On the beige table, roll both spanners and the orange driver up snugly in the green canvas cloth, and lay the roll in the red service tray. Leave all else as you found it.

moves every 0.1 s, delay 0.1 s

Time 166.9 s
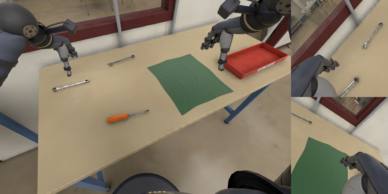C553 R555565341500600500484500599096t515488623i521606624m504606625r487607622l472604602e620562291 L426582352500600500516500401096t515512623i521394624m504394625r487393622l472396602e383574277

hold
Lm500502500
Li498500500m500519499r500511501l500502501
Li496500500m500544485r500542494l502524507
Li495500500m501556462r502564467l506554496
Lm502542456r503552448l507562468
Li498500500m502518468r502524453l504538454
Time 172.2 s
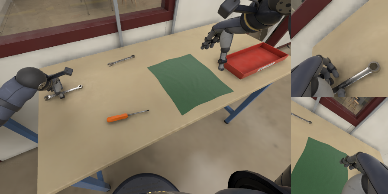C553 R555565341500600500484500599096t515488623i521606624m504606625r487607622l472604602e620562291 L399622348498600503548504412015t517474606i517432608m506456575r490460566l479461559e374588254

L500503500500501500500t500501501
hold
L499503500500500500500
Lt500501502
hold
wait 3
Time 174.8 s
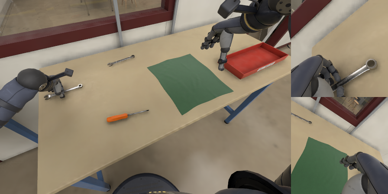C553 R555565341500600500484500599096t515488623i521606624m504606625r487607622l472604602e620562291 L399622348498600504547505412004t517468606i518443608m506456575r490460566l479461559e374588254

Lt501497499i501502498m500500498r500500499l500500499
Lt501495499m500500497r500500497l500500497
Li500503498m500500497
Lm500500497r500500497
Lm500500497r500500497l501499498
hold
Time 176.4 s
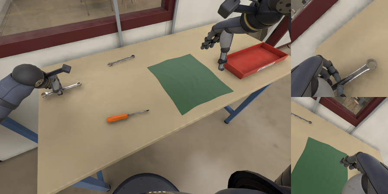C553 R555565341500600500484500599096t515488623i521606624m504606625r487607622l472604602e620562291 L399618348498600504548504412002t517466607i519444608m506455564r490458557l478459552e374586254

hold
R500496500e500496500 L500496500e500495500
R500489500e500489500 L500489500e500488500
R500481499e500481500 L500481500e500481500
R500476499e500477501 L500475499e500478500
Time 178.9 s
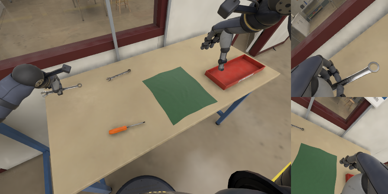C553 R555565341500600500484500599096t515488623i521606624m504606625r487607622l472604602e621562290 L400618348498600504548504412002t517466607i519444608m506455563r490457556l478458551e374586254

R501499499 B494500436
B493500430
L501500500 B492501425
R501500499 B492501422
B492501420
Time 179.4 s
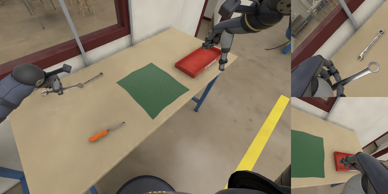C553 R555565340500600500484500599096t515488623i521606624m504606625r487607622l472604602e621562290 L400618348498600504548504412002t517466607i519444608m506455563r490457556l478458551e374586254

B492501420
B492501423
B492501427
B493500433
B494500441
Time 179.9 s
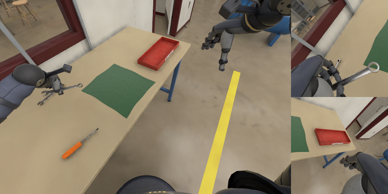C553 R555565340500600500484500599096t515488623i521606624m504606625r487607622l472604602e621562290 L400618348498600504548504412002t517466607i519444608m506455563r490457556l478458551e374587255

B495500450
L499500500 B496500459
R498499500 L498500499 B497500470
B498500483
R498500501 L498500499
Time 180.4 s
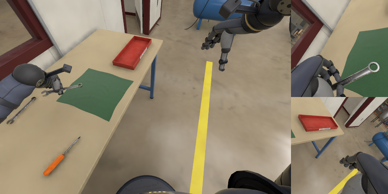C553 R555565340500600500484500599096t515488623i521606624m504606625r487607622l472604602e620562290 L400618348497600504548505412002t517466607i519444608m506455563r490457556l478458551e374587255

hold
hold
hold
hold
L506506511500493500500
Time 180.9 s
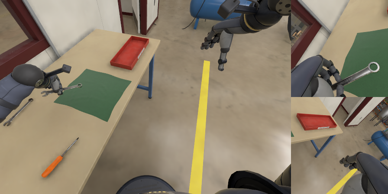C553 R555565341500600500484500599096t515488623i521606624m504606625r487607622l472604602e620562291 L399618348498600504548504412002t517466607i519444608m506455563r490457556l478458551e374586254

L510514522500485500500
L513518529500481500500
L514518530500481500500
L514518530500481500500
L514518529500481501500
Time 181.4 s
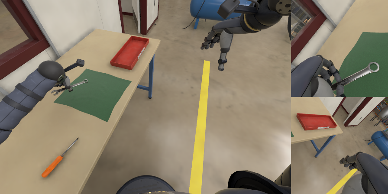C553 R555565341500600500484500599096t515488623i521606624m504606625r487607622l472604602e620562290 L404624358498600503567504426002t517466607i519444608m506455563r490457556l478458551e385592267

L513517529500480501500
L513518529501480501500
L512522525501483501500
L509525519500485500500
L505527510500489500500
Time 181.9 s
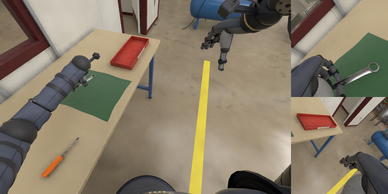C553 R555565341500600500484500599096t515488623i521606624m504606625r487607622l472604602e620562290 L411635373496600502588504454002t517466606i519444608m506455563r490457556l478458551e406595285

L502527504501494500500
L499523500
L500516499
L500507499
L500502500
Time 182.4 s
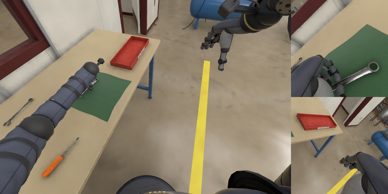C553 R555565341500600500484500599096t515488623i521606624m504606625r487607622l472604602e620562291 L412647376496600501593504463002t517466606i519444608m506455563r490457556l478458551e414597288

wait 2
Lt501496498i500503499
Lt500499499i500501499
Lt500501500i500499500
Lt500502500i500498500
Lt500504501i500497500
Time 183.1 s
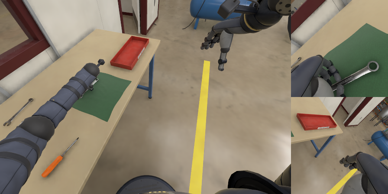C553 R555565341500600500484500599096t515488623i521606624m504606625r487607622l472604602e620562291 L412648376496600502593504463002t517466607i519443608m506455563r490457556l478458551e414597288

Lt500505501i500495500m500500501r500500501
Lt500503500i499493500m500501505r500500503l500501501
Lm500502507r500502506l501503504
Li499497499m500502508r500503507l501502506
Lm500500506r500502505l500501504
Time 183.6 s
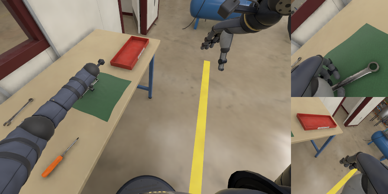C553 R555565341500600500484500599096t515488623i521606624m504606625r487607622l472604602e620562291 L412648376496600502593504463010t517471607i518435608m506456567r490457559l478459553e414597288

Lm500499504r500500502l500500503
L500499500m500499503r500500502
Ll501500502
L500499500e498497502
L500497500r500500501
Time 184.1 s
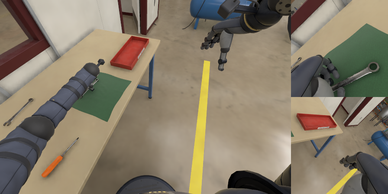C553 R555565341500600500484500599096t515488623i521606624m504606625r487607622l472604602e620562291 L412648376496600502593504463011t517471607i518435608m506456574r490459565l478460558e414597288

L500488500l500501501
L499478499500499500500
L495467497
L489462493t500502500i500498500
L474471486500499500500
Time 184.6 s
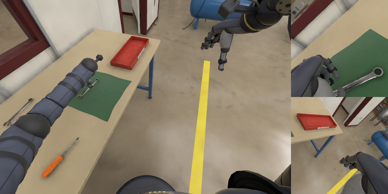C553 R555565341500600500484500599096t515488623i521606624m504606625r487607622l472604602e620562291 L411639376496600502593504464011t517471607i518435608m506456574r490459566l478461560e411594288

L461484479500498500500t499503500i499498500
L454493474499498500500e464499476
L454496474499498500500t500501500e465498474
L454498474500498500500e468498473
L455500474500498500500e471498471
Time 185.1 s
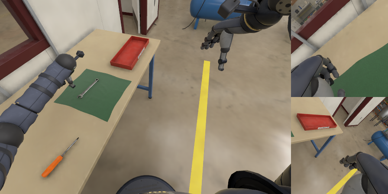C553 R555565341500600500484500599096t515488623i521606624m504606625r487607622l472604602e620562291 L392630365496600501594505467015t517474607i517432608m506456574r490459566l478461560e395593279

L454500474500498500500
L454501474499498500500
L453500474500498500500
L454499474500498500500
L454499474500498500500
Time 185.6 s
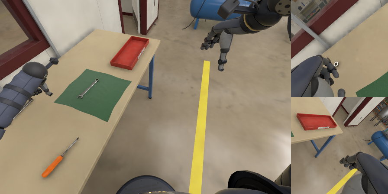C553 R555566341500600500484500599096t515488623i521606624m504606625r487607622l472604602e620562291 L368630351496600501595505470015t517474607i517432608m506456574r490459566l478461560e381592263

L455500475500498500500
L455500475500497500500e482487475
L456500475e484487477
L462499479500498500500e488490481
L472500484
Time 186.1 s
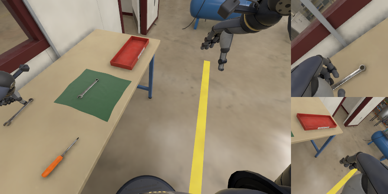C553 R555565341500600500484500599096t515488623i521606624m504606625r487607622l472604602e620562291 L343630338496600501596504474015t517474607i517432608m506456574r490459566l478461560e371586249

L484500491500499500500
hold
hold
hold
hold
hold
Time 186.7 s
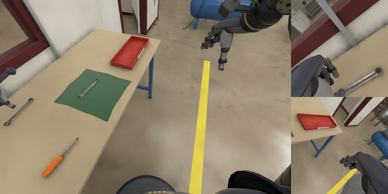C553 R555565341500600500484500599096t515488623i521606624m504606625r487607622l472604602e620562291 L336630333496600501597504475015t517474607i517432608m506456574r490459566l478461560e369584245

L496512502
L492525504
L493534504
L495536503
L497530501
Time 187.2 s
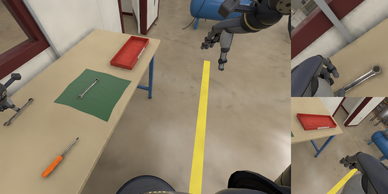C553 R555565341500600500484500599096t515488623i521606624m504606625r487607622l472604602e620562291 L333641335496600501597504475015t517474607i517432608m506456574r490459566l478461560e371587247

L499521500
L500510500
L501503500
hold
hold
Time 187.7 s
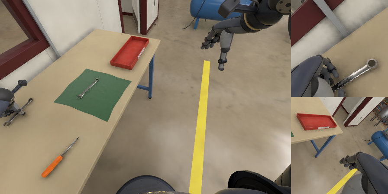C553 R555565341500600500484500599096t515488623i521606624m504606625r487607622l472604602e620562291 L333648335496600501597504475015t517474607i517432608m506456574r490459566l478461560e374591249

hold
L500501499
hold
L500501500
Lt500496500i500504500
Lt500495500i500505500
L500500500
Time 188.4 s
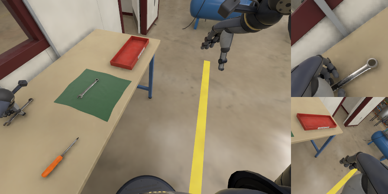C553 R555565341500600500484500599096t515488623i521606624m504606625r487607622l472604602e620562291 L333649335496600501597504475014t517473607i517433608m506456574r490459566l478461560e374591249

Li500505500
Lt500498500i500505500
Li500505500
Lt500498500i500505500
Lt500497500i500505500
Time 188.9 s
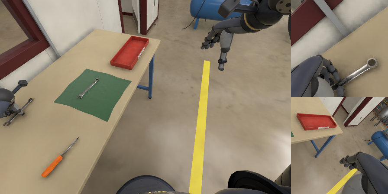C553 R555565341500600500484500599096t515488623i521606624m504606625r487607622l472604602e620562291 L333649335496600501597504475005t517468607i518441608m507456574r490459566l478461560e374591249

Li500505500
L500501500t501499498i501502498
L500502500t501497497i501504497m500500497r500500498l501499498
Lr500500497
Lt500496499i501505498m500500497l501500497
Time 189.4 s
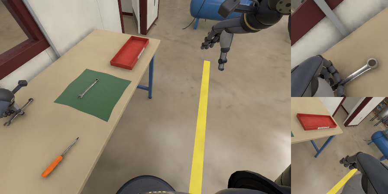C553 R555565341500600500484500599096t515488623i521606624m504606625r487607622l472604602e620562291 L333649335496600501597504475003t518467606i519443608m507456574r490459565l479461559e374591249

L500502500m500500497r500500497l500500498
hold
L500503500m500500497r500500497l500500498
hold
Lm500500497r500499498l501499498
hold
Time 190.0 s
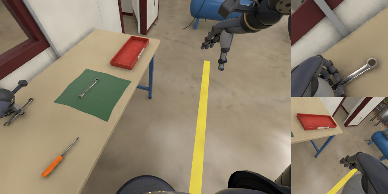C553 R555565341500600500484500599096t515488623i521606624m504606625r487607622l472604602e620562291 L332649335496600501597504475002t518467606i519443608m507456568r490460560l479461555e374591249

hold
L500496500
L500490500
L499484501
L501478501t500496498i501506497m500499499r500499498l500499498
L504469502500501500500
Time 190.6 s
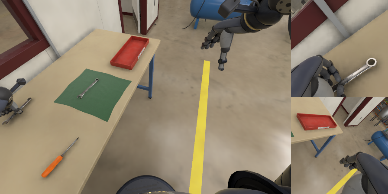C553 R555565341500600500484500599096t515488623i521606624m504606625r487607622l472604602e620562291 L333645335496600501597504475002t518467607i519443609m507456566r490459559l479460554e373590248

L510464505500502500500m500499498r500499498
L524475512
L540490521500502500500m500500498r500499498l500500499
L548499525
L549500526500502500500e515508524
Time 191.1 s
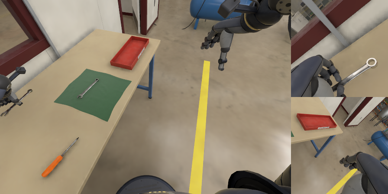C553 R555565341500600500484500599096t515488623i521606624m504606625r487607622l472604602e620562291 L343633340496600501596504473003t518467607i519443609m507455564r490458557l479459552e373588252

L549500525e516506525
L548500525500502500500
L548501525
L548501525500502500500
L548500525500502500500
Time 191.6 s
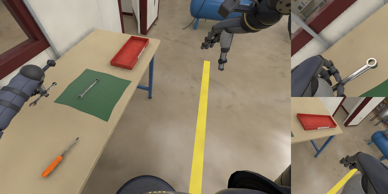C553 R555565341500600500484500599096t515488623i521606624m504606625r487607622l472604602e620562291 L368633354496600501595505470003t518467607i519443609m507455563r490457556l478459551e383593265

L548500524499502500500
L548500525500502500500
L548501525500502500500e530498528
L548500525e531496527
L547501524500502500500e533496526
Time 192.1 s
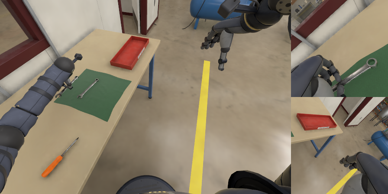C553 R555565341500600500484500599096t515488623i521606624m504606625r487607622l472604602e620562291 L394634367496600501594505466003t518467607i519443609m507455563r490457556l478459551e398594280

L540508520
L529516515500502500500
L516522507
L505524502
L500521500
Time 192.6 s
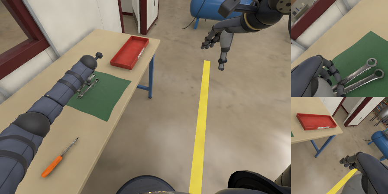C553 R555565341500600500484500599096t515488623i521606624m504606625r487607622l472604602e620562291 L412639376495600501593504464003t518467607i519443609m507455563r490457556l478459551e413594289

L500514499
L500507499
hold
hold
hold
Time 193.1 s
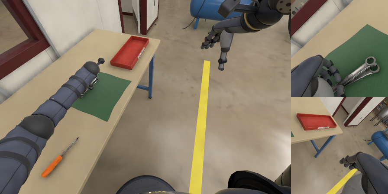C553 R555565341500600500484500599096t515488623i521606624m504606625r487607622l472604602e620562291 L412646376496600501593504464003t518467607i519443609m507455563r490457556l478459551e414596289

R498510511500499500500t500508501i500492501m500492500r500492500l500494503 Lt500498499i500503498
R496520522500498500500t500512501i500488501m500488500r500488500l500491505 L500499500t500500499i500501500
R494528531500497500500t500511501i500487501m500488500r500488500 Lt500502500i500498500
R493532536501497500500t500512500i500489500m500488500r500488500l501494503 L500499501t500503500i500497500
R492535538501497500500t500512500i500489500m500488500r500488500l501492503 Lt500505501i500495500
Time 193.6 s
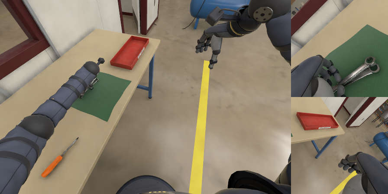C553 R553574351500600500481500598078t515500624i521592626m504594625r488594622l472596607e618566292 L412646376496600501593504464004t518468607i519442609m507455563r490457556l478459551e414596289

R493535539501497500500t500512500i500489500m500488500r500488500l501490502 L500497500t500504500i499493499m500501504r500501504l500500502
R493534539501497500500t500512500i500489500m500488500r500488500l500489501 L500487499t500502499m500502507l500501503
R492535539501497500500t500504500i500498500m500499500r500495500l500492500 L499476498500501500500i499496499m500502507r500502507l501502506
R492535539501497500500t501516498i500492499m500496499r500495500l500493500 L498468491500504500500t499503500i499495500m500500506
R493534539501497500500t500502500i500497500m500496500 L496467482500508499500m500499504r499500503l500500503e471497486
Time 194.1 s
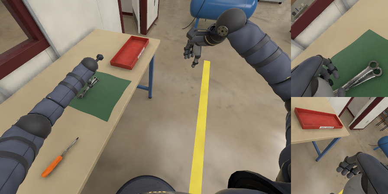C553 R549593371500600500475500597050t515515624i521579626m504580625r488579622l473582609e611574298 L412639376495600501593505462011t518472606i518435608m507457570r490459562l479460556e413595288

R492534538501497501500t500502500m500495500l500497500 L493474471499513499500t498509501i498491500m500499503r500500502l500500502e461500475
R492534538502497501500t500504500i500496500m500498500 L491482463499517499500t499507500r500500502l500500502
R492535539502497500500t500499500i500499500m500499500 L491491460499519499500
R493534539501497500500i500501500 L492496459499520499500m500500501
R493533539501497500500i500502500 L492499459498520499500r500501501
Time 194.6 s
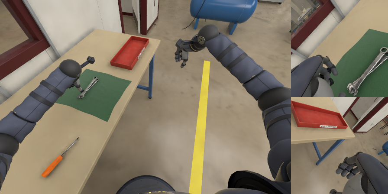C553 R545612392500600500470500595038t515521624i521573625m504576625r488576622l473578609e600582305 L408628359497600502579504439025t516481607i516425608m507456574r490459565l479461559e394596275

R493532537502497500500 L492500459498519499500
R493527532502498500500 L492501459499519499500
R495521524 L492501459499520499500e466483452
R497511514501499500500 L491500459499520499500e468476452
L491500459499519499500e471471452
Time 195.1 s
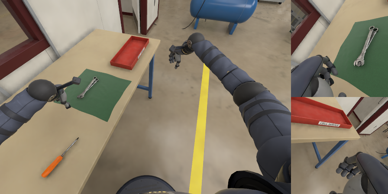C553 R542626408500600501466499594041t515519624i521575625m504575625r488576622l473578609e584584312 L404628337498600502552502415026t516481606i516425608m507456574r490460566l479460559e376593250

L492500459499519499500
L492499460499519499500
L493499463499518499500
L494500468499515499500
L496500481499509499500
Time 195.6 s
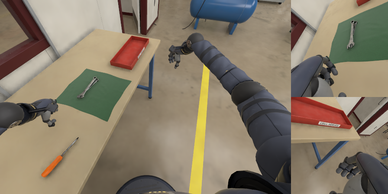C553 R542626409500600501465499594041t515519624i521575625m504575625r488576622l473578609e583584313 L400628317499600501521501402026t516481606i516425608m507456574r490460566l479460559e363573226

L498500493
hold
hold
hold
hold
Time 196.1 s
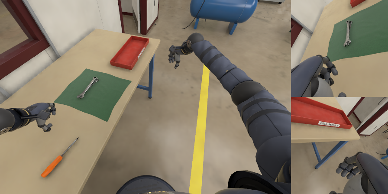C553 R542626409500600501466499594041t515519624i521575625m504575625r488576622l473578609e583584313 L399628313500600500516500401026t516481606i516425608m507456574r490460566l479460559e361566221

B502500498
B507500493
B514500486
B522500478
R502502502 L501501502 B530499470
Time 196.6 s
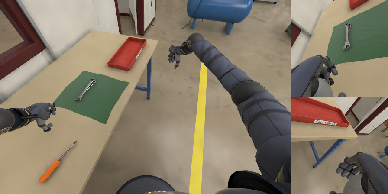C553 R542626409500600502466498594041t515519624i521575625m504575625r488576622l473578609e582584313 L399628314500600500516500401026t516481606i516425608m507456574r490460566l479460559e362566220

B538499462
L502500502 B545498457
L501500502 B550498451
R501501501 B555497445
B560497441
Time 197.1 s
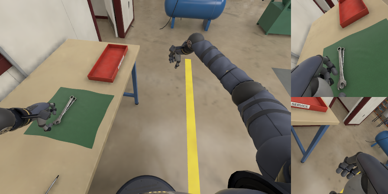C553 R542626409500600501466499594041t515519624i521575625m504575625r488576622l473578609e582584312 L400628314500600500516500401026t516481606i516425608m507456574r490460566l479460559e362566216

R502501500 L501500501 B565496437
B568496433
B571495430
B572495430
B573495429
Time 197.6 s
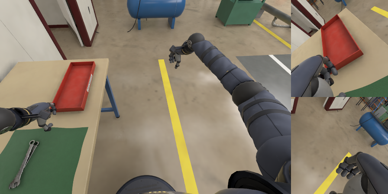C553 R543626409500600501466499594041t515519624i521575625m504575625r488576622l473578609e582584311 L400628314500600500516500401026t516481606i516425608m507456574r490460566l479460559e362567214

B573495430
B572495430
R501500500 B570495432
B567496435
B563496439
